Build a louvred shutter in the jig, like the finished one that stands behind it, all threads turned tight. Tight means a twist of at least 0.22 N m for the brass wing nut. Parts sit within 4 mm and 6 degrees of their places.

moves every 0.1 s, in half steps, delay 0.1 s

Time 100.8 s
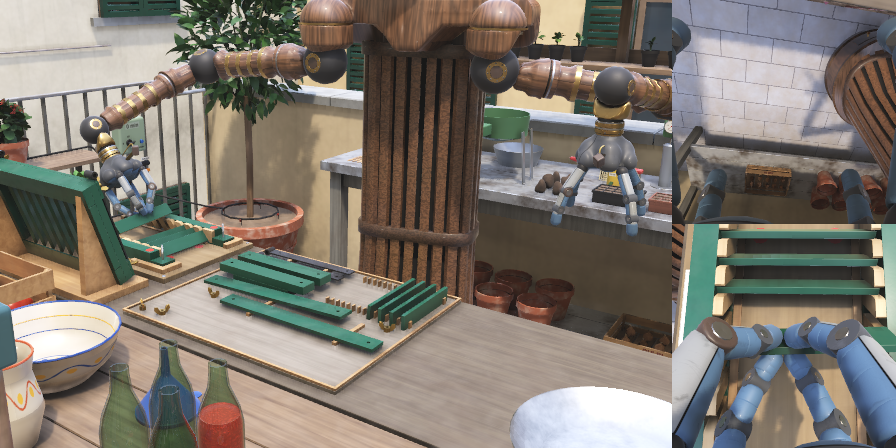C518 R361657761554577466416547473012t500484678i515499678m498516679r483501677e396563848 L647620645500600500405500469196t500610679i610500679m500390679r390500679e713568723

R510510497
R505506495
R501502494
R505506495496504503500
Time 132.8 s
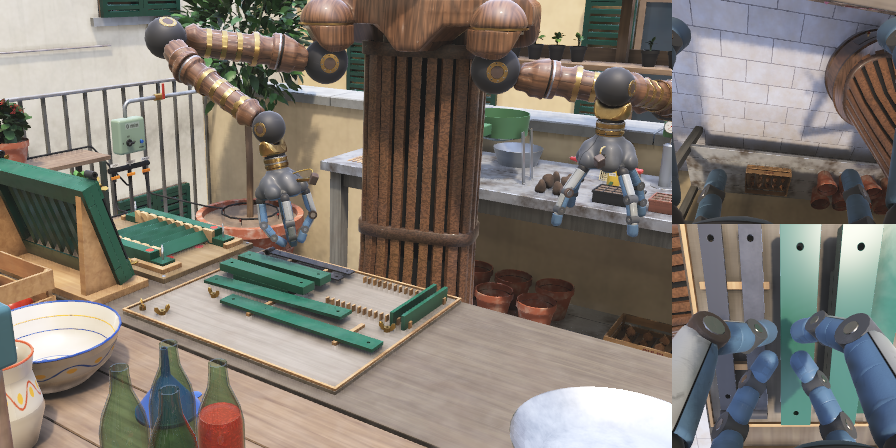C518 R476653690519597486403516482025t500478679i522500679m500523679r478500679e386535758 L648620645500600500405501469196t500610679i610500679m500390679r390500679e713568723

R604502437505500507500e572524353
R606502435505500507500e585524359
R608502435505500507500e595518368
R610502434505500507500e602520379
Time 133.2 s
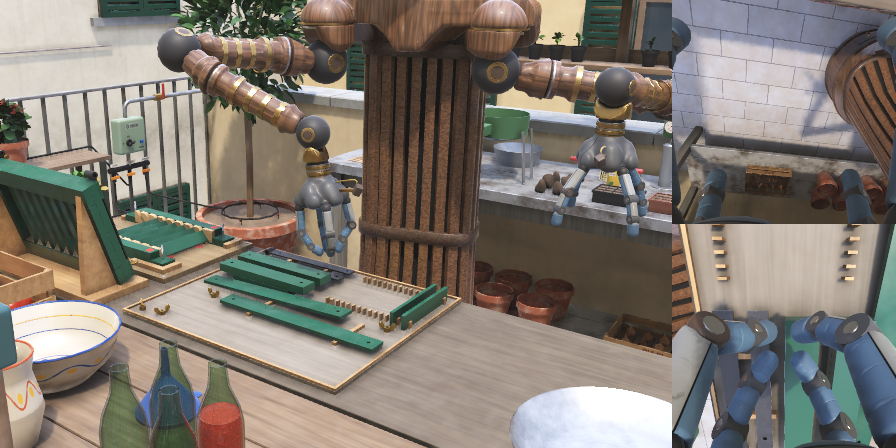C518 R499654675513599491402511482025t500478679i522500679m500523679r478500679e402540725 L648620645500600500405501469196t500610679i610500679m500390679r390500679e713568724

R610502432505500509500e612520388
R610502432505500509500e617520399
R610502434503500508500e619518413
R606502435503500508500e623520424
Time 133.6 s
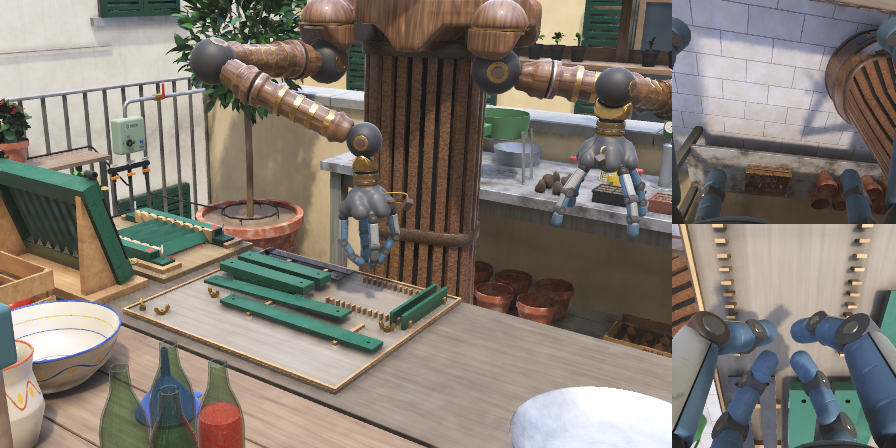C518 R524654659506600497402505483025t500478679i522500679m500523679r478500679e426544699 L648620645500600500405501469196t500610679i610500679m500390679r390500679e713568724

R602504437505500507500e620522437
R582510450503500506500e601526454
R550516471501498504500e567524473
R520514487e535512487
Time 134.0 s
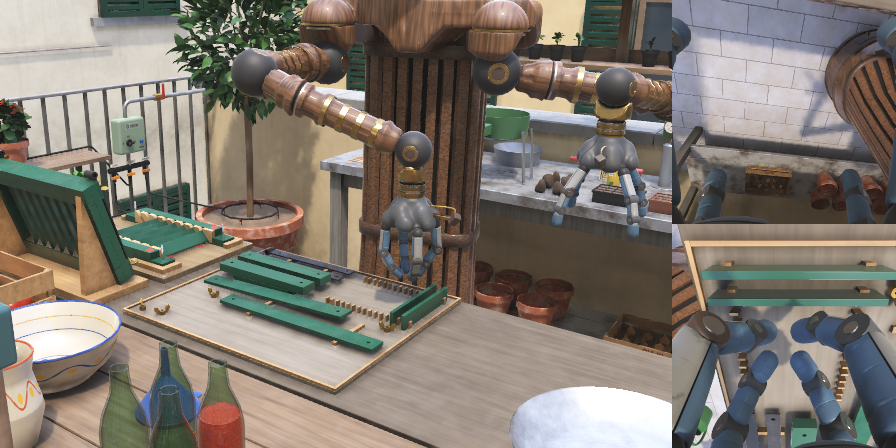C518 R544657647500600501401500483025t500478679i522500679m500523679r478500679e452549685 L648620645500600500405500469196t500610679i610500679m500390679r390500679e713568724

R504508497e510508497
hold
hold
hold
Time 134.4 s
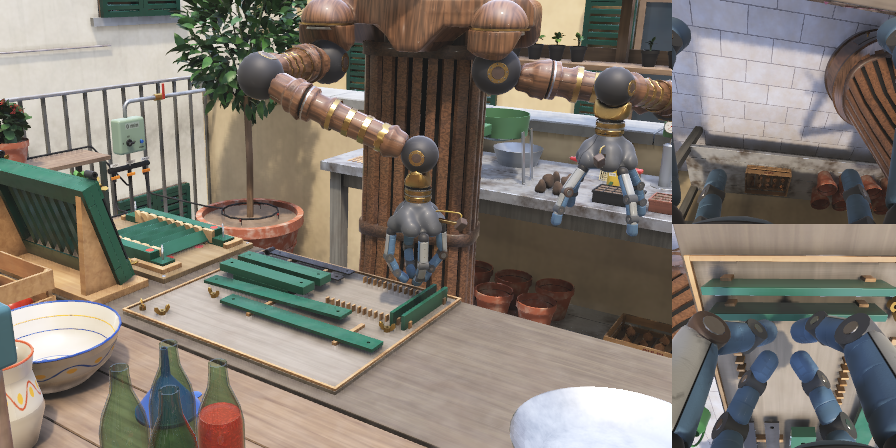C518 R546658646500600500402500482025t500478679i522500679m500523679r478500679e456550684 L648620645500600500405500469196t500610679i610500679m500390679r390500679e713568724

hold
hold
R497498505
hold
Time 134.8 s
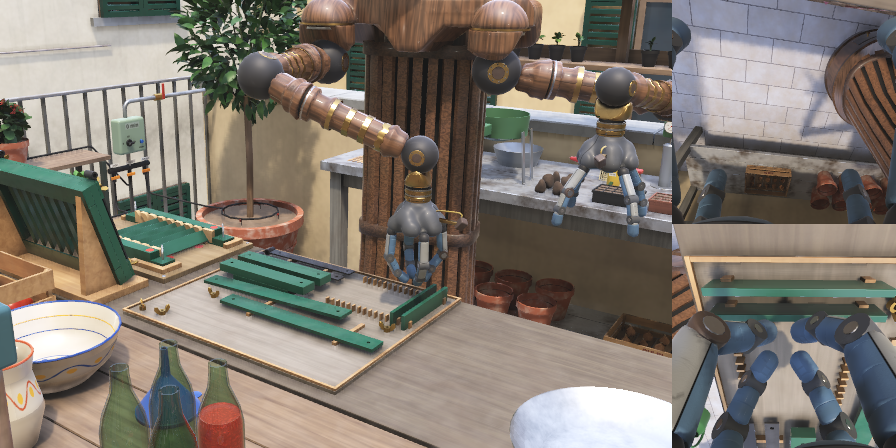C518 R546658645500600500402500482025t500478679i522500679m500523679r478500679e456550684 L648620645500600500405500469196t500610679i610500679m500390679r390500679e713568724

hold
hold
R508510497500502500500
R515524494
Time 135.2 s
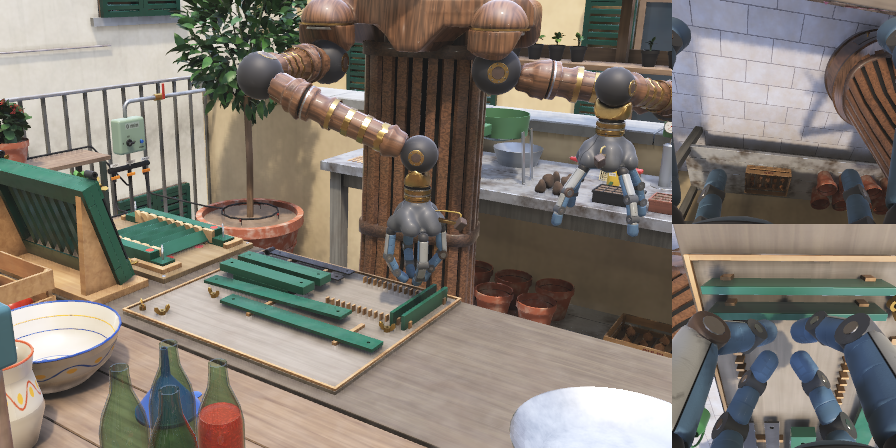C518 R546658645500600500402500482025t500478679i522500679m500523679r478500679e456550684 L648620645500600500405500469196t500610679i610500679m500390679r390500679e713568724

R512532496
R504532499
R498530502
R496524503e506514499
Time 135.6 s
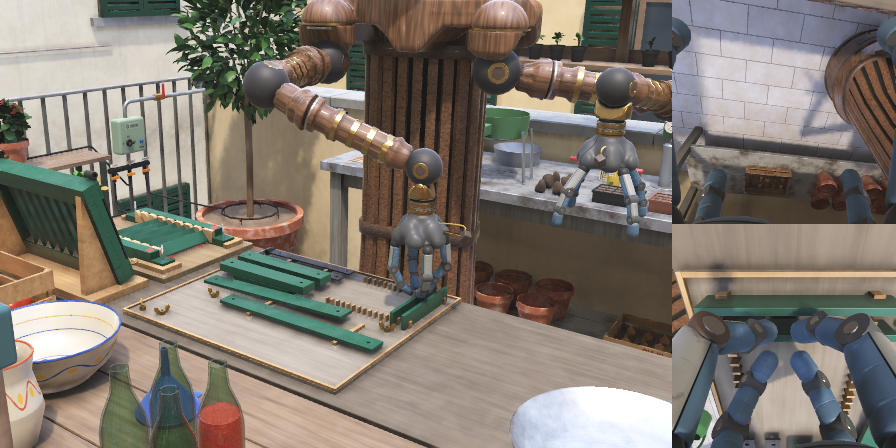C518 R548665644500600501401500483025t500478679i522500679m500523679r478500679e459555683 L648620645500600500405500469196t500610679i610500679m500390679r390500679e713568724

R499518504e506508499
R501510504
R500504502
hold
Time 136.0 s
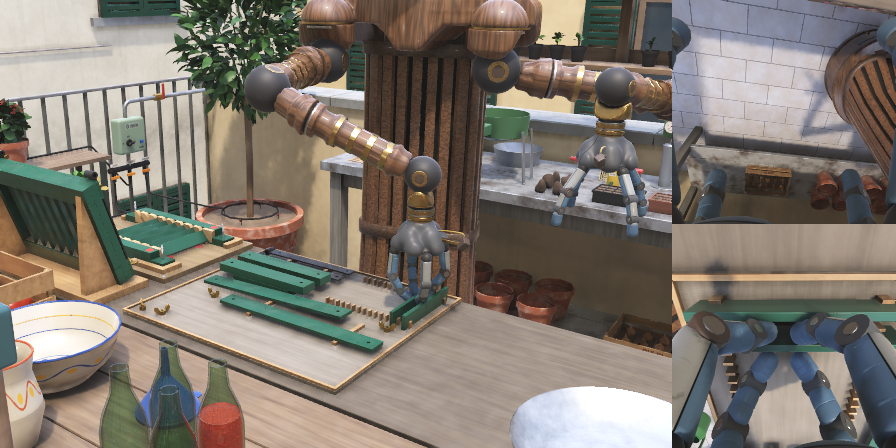C518 R548669644500600500401500483025t500478679i521501678m500523679r478500679e460557682 L648620645500600500405500469196t500610679i610500679m500390679r390500679e713568724

Ri502499500
Ri503499501
Rt500502500i499499501m500498500r502500500
Rt500505500i498499501m500496500r504500500
Ri497499501m500496500r505500500
Rt500505500i496499500m500495500r505500500
Rt500505500i498500500m500495500r502500500
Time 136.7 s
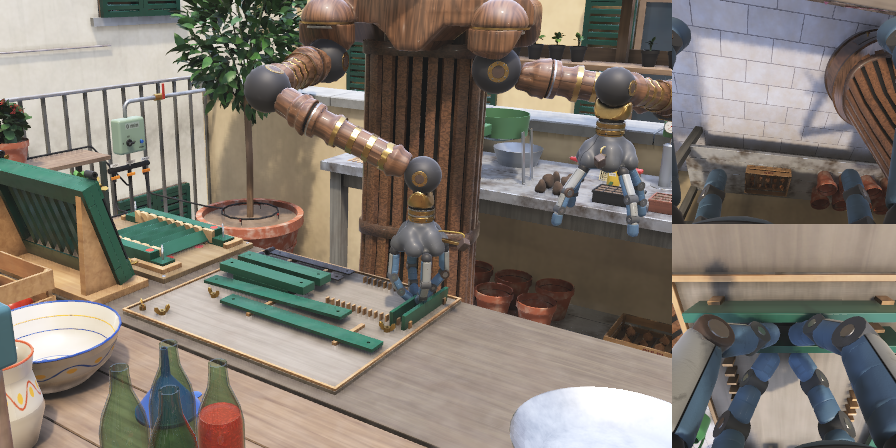C518 R548669644500600500401500483019t500481679i519500679m500520679r480500679e460558682 L648620645500600500405500469196t500610679i610500679m500390679r390500679e713568724

Rt500501499i498500499m500498499r503499499
Rt500504497i493500496m501493496r508499496
Rt500507495i488501493m501488493r513499493
R499496504t500509495i488501493m501488493r513499492
